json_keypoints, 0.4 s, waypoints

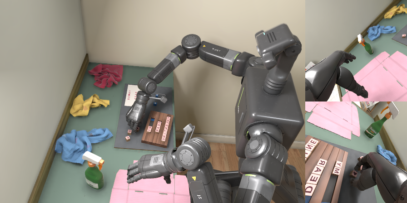R 512 -30 30, 0 0 -100, 25 97 0, 15, tips 15 25 124, 15 69 125, 7 43 74, -10 40 66, -21 40 59. L 377 350 275, 0 0 -100, -100 0 0, 96, tips 15 12 123, 21 -106 124, 4 -106 125, -13 -107 122, -28 -104 102. Base. Camera 337 762 1014, 10 -71 -70, -97 -22 8
{"right": {"points": [512.3, -30.0, 150.2, 507.5, -47.2, 30.3, 516.5, -13.0, 30.2], "thumb": [15.1, 25.5, 124.4], "index": [15.1, 68.6, 125.1], "middle": [6.6, 43.0, 73.8], "ring": [-9.9, 40.5, 66.0], "little": [-21.2, 39.5, 59.3]}, "left": {"points": [377.5, 350.0, 395.4, 319.2, 349.7, 275.6, 435.2, 349.7, 275.3], "thumb": [15.0, 12.0, 123.1], "index": [21.1, -105.7, 124.2], "middle": [4.0, -106.2, 125.3], "ring": [-12.6, -106.9, 121.5], "little": [-28.2, -104.4, 102.2]}, "base": [0.0, 0.0, 0.000]}

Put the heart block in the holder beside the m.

{"right": {"points": [512.0, -30.2, 149.7, 508.1, -44.1, 29.7, 515.4, -16.5, 29.7], "thumb": [15.1, 30.5, 124.4], "index": [15.1, 64.6, 125.1], "middle": [6.6, 42.9, 73.7], "ring": [-10.0, 40.4, 65.7], "little": [-21.7, 39.7, 58.8]}, "left": {"points": [377.3, 349.9, 395.5, 319.2, 349.8, 275.6, 435.2, 349.8, 275.4]}, "base": [-0.1, -0.3, 0.000]}
